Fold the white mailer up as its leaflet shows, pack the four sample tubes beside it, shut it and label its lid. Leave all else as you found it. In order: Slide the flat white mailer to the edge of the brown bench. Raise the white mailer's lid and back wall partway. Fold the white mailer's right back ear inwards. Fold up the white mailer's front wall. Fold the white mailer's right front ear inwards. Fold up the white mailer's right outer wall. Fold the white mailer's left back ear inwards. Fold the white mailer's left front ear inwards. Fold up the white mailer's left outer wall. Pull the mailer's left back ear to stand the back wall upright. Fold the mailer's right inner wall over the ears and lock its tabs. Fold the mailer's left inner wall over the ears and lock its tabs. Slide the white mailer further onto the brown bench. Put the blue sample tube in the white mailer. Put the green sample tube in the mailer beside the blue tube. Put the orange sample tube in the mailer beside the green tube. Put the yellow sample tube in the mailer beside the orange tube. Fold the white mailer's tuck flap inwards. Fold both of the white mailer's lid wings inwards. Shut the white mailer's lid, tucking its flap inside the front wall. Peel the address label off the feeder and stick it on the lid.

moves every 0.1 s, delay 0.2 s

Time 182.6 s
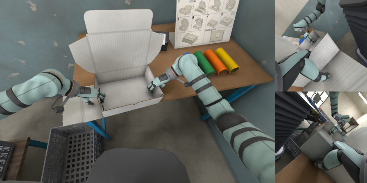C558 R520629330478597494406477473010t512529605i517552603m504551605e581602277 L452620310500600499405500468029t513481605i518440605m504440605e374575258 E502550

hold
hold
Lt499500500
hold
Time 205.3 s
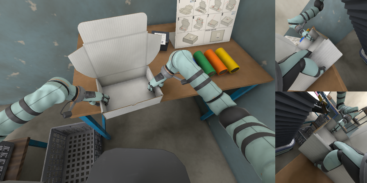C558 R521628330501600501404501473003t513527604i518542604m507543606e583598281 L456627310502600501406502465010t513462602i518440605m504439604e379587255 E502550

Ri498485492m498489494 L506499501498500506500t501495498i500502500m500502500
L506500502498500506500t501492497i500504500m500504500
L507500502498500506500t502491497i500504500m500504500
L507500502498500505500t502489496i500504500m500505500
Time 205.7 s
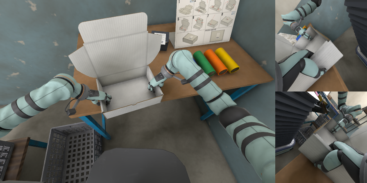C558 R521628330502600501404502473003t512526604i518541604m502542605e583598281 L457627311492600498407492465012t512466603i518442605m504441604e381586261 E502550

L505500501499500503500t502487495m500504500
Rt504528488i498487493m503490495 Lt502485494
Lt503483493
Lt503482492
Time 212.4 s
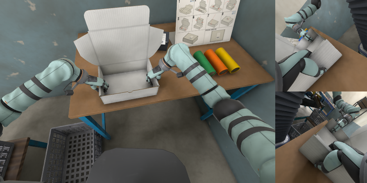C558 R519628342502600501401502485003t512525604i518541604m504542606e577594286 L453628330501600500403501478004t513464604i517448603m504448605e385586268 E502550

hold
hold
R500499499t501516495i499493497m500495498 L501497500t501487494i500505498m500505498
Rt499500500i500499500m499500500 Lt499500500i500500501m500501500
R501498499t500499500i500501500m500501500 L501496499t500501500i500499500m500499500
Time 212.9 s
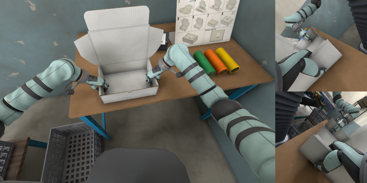C558 R518628342502600501401502485004t512525604i517541604m505542607e576594286 L452628330501600501403501477004t513465604i517448603m504448605e386586269 E502550

R501497499t500499500i500502500m500502500 L501496499t500501500i500498500m500498500
R502497499499499500500t500499499i500502499m500502499 L500496499t500501500i500498500m500498500
R502494499t500498500i500503500m500503500 L500494499t500502500i500497500m500497500
R503479499500500501500t500493500i500513500m500513499 L501480499500499499500t500513500i500490501m500492500
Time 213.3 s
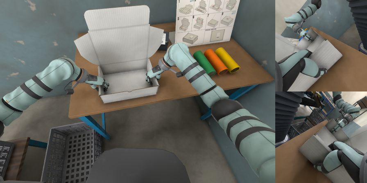C558 R519628342502600500401502484009t512523604i517544604m504544607e576594286 L452627330501600501403501477009t513467604i517446604m504445605e385585269 E502550

R504462499t501489500i500520500m500522499 L501464499500498499500t500519500i500484501m500486500e495487505
R505455498500501501500t501485501i500521501m500522499 L501458498500498499500t500519500i500485501
R508458498500502501500t501483501i500520501m499519500 L499459499500498498500m499494500
R525475496500503502500t501483501i500518501m499516500 L485466501501498496500i501498500
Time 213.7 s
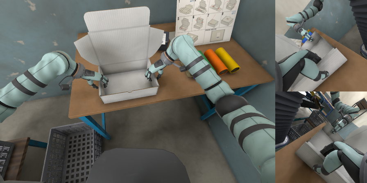C558 R520612342501600501401501485042t512511604i518564605m504566606e580588289 L452612330503600501403503475041t513485604i517430605m504432605e383580270 E502550

R543492494499505503500t500487500i500514500m499513500 L471473503502497494500i501502500
R550499493499506503500t500493499 L466476502502497493500i501503500
R551500492500506502500t500499499e530504479 L465476502502497493500i500503500
R552500492500506502500t500502500e527503478 L464476503502497493500
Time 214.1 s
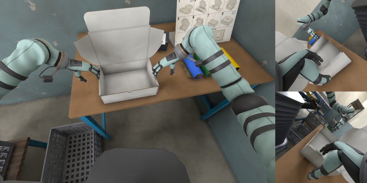C558 R538608340497600500400497493072t513496605i518580606m503580606e593587284 L440600332512599504405513471044t513489604i518431605m503432605e376572265 E502550

R552500493499506502500e526500478 L466479503502497494500
R550500493499506502500 L480487501502499496500
R550501493500506502500 L494495500
R551500493500505502500
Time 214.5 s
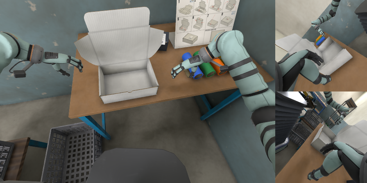C558 R561609337493600501400493503070t513498605i518580605m503581606e605587274 L429593333520598508407521469044t513489604i518432605m503432605e372569259 E502550

R548500494500505502500
R529500496
R509499498
hold
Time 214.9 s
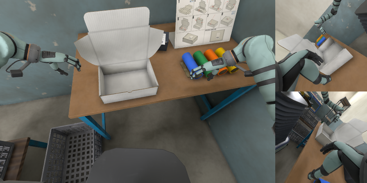C558 R576609335491600501401490508070t513498605i518580605m503581606e612585266 L429593333520598507407521469044t513489604i518432605m503432605e372569259 E502550

R499498499
hold
hold
R501499498
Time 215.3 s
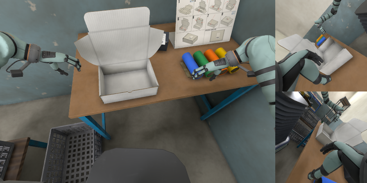C558 R576609335491600501401491508070t513498605i518580605m503581606e613585266 L429593333520598507407521469044t513489604i518432605m503432605e372569259 E502550

L500499498
hold
hold
hold
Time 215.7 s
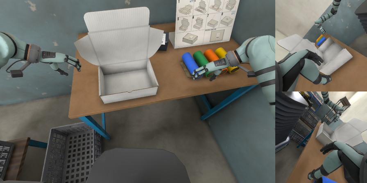C558 R576609335491600501401491508070t513498605i518580605m503581606e613585266 L429594333520598507407521469044t513489604i518432605m503432605e372569259 E502550

B501496503
B505487513
R502499499 L502498499 B511473527
B516461539
B520453547
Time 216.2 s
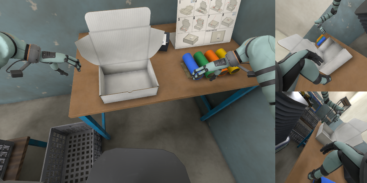C558 R578608335492600501401492508070t513498605i518580605m503581606e616585267 L430594334520598508408522469044t513489604i518432605m503432605e375569260 E502550

B522448551
B522448551
B520453547
B517462539
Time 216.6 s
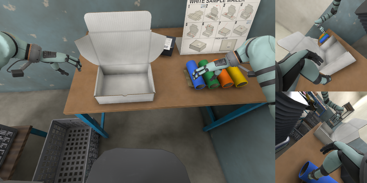C558 R576609335491600501401491508070t513498605i518580605m503581606e614585269 L429593333519598507407521469044t513489604i518432605m503432605e373569257 E502550

B512473527
B505486514
hold
hold
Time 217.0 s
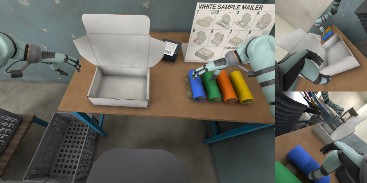C558 R576610335491600501401491508070t513498605i518580605m503581606e612585265 L428593333519598507407520469044t513489604i518432605m503432605e370569257 E502550

hold
hold
hold
hold
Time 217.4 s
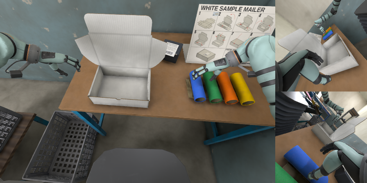C558 R577609335491600501401491508070t513498605i518580605m503581606e614585266 L429593333520598508407521469044t513489604i518432605m503432605e373569259 E502550

hold
hold
hold
R499518499
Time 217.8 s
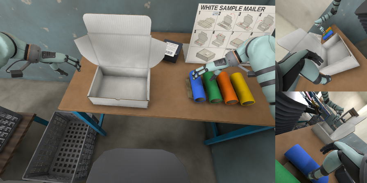C558 R576609335491600501401491508070t513498605i518580605m503581606e613585266 L429593333520598507407521469044t513489604i518432605m503432605e372569258 E502550

R499537498500501500500t500506500i500494500m500494500
R500534498t500511500i500489500m500489500
R500523499t500511500i500489500m500489500
R500511499t500503500i500500499m500497500
